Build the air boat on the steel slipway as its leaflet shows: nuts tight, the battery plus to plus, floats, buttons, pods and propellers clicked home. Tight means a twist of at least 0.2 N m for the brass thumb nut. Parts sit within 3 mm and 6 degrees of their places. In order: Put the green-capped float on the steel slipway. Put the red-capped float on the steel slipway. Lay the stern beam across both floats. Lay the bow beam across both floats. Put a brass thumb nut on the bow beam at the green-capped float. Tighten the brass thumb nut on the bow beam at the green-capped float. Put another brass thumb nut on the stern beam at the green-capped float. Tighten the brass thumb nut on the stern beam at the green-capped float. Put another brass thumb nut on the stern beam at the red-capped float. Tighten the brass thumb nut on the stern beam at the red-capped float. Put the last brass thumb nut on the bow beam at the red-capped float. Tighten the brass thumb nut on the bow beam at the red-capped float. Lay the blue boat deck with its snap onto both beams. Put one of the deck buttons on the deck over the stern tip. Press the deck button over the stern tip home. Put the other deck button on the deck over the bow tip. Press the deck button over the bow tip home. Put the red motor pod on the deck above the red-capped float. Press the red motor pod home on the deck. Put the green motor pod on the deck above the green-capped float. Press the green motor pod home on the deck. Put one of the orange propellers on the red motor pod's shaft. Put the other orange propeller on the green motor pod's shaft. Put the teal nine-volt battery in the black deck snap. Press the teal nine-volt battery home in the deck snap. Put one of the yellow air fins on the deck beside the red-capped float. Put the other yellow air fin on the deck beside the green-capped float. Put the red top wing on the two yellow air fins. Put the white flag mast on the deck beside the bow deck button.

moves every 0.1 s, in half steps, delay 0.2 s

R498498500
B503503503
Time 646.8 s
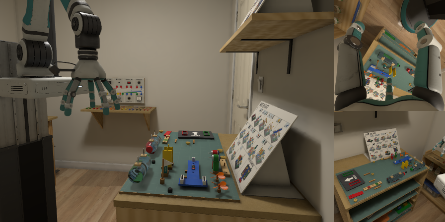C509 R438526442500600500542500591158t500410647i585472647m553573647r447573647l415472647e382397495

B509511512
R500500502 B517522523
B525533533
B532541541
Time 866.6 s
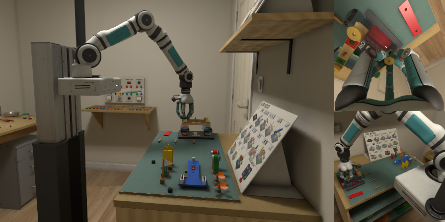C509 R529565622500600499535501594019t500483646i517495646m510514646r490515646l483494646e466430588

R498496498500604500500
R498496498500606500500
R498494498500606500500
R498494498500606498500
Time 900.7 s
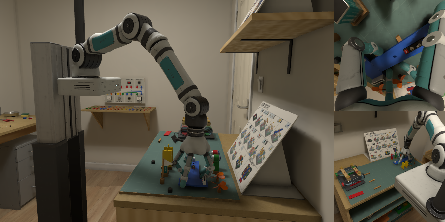C509 R525590458500600500599500488054t500465636i612464630m520528636r480528636l389464631e469453501

hold
Rt500503496m499497496r501497496l499500498
Rt500505496m498496496r502496496
Rm498496497r502496497
Rm497497499r503497499
Rt500497502m499499499r501499499
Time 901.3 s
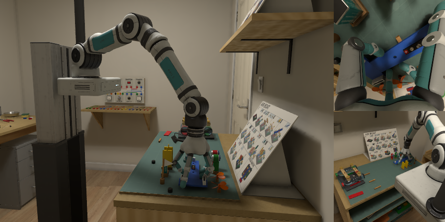C509 R525590459500600500599500488047t500469633i612464630m519525633r481525633l391465632e469454501

Rt500501501i499500500m498497498r502497498l497499497
Rt500506498i497501503m496494496r504494496l500499500
Rt500510495i494502505m496493495r505492495l503501503
R498490502i494502505m496493496l505502504
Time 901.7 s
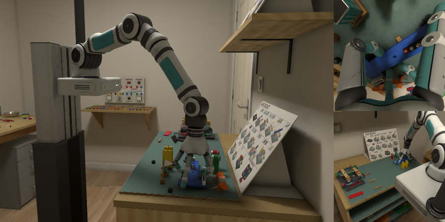C509 R525590459500600500599500488045t500468634i610464632m517524632r483524632l392465633e469453501

R498474502t500511494i494502505m497492497r504491496l506502505
R499450508t500511493i494502505r502492497l505502504
R502424522m498492497l505501503
R505414551l503501502
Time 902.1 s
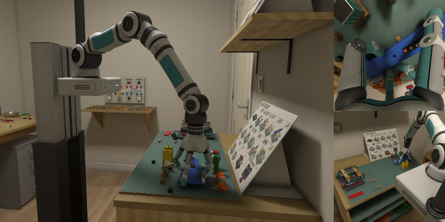C509 R525586459500600500599500488042t500468634i604466637m515524632r485523632l397466638e468452502

R509418583
R514432610500498500500r501491496l503501502
R517450625
R516466630m499491496
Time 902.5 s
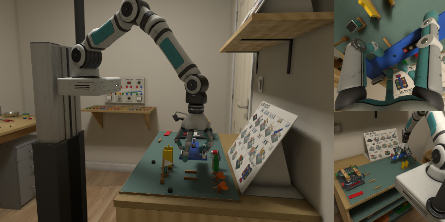C509 R527569472500600499599500488042t500468634i601467639m515524632r485523632l400468640e466436510

R514476630502498500500
R514482630
R516488630502498500500t500512492m500491496r500491496
R516490632500498500500
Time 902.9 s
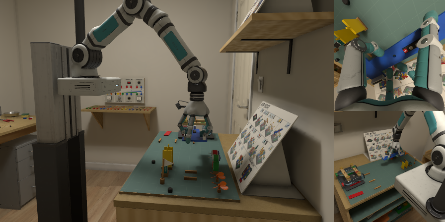C509 R531562500500600499599500489042t500468634i601467639m515523632r485523632l403468642e466425525

R516492632
R516492630502498500500m501490496r499490496
R514494630
R516496630502498500500
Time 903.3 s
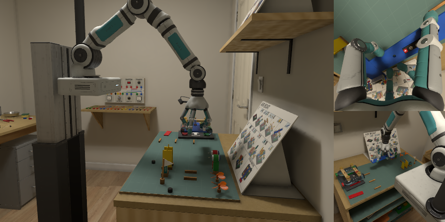C509 R535561530500600499600500490042t500468634i601467639m515523632r485523632l403468642e468422540

R516496630
R516498630502498500500m502490497r498490497
R516496630
R515496626502498500500
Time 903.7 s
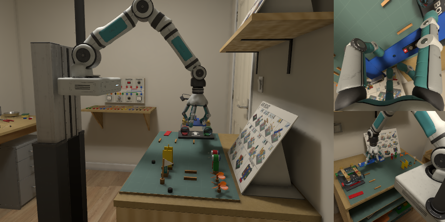C509 R540560559500600499600500491042t500468634i601467639m515523632r485523632l403468642e470422554

R513498622
R511502602
R507508569500498498500
R504506537
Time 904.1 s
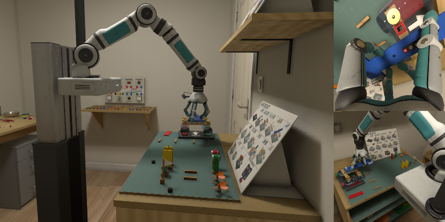C509 R543560587499600499600501493043t500468634i601467639m516523633r483523633l403468642e471427568

R501502512m502490496
R498498500502500500500
hold
hold
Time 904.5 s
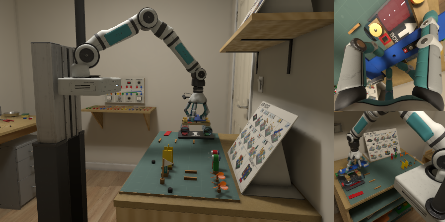C509 R545562594500600499600500493043t500468634i601467639m517523633r483522633l403468642e472430574

hold
hold
R498496496
hold
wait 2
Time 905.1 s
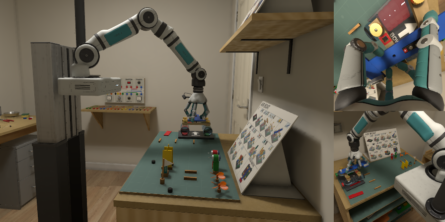C509 R545562594500600500600500493043t500468634i601467639m517523633r483522633l403468642e472430573

R500504498504498502500
R502510498506498503500
R500510496504498502500
R498506498t500513491m503491496r499490496
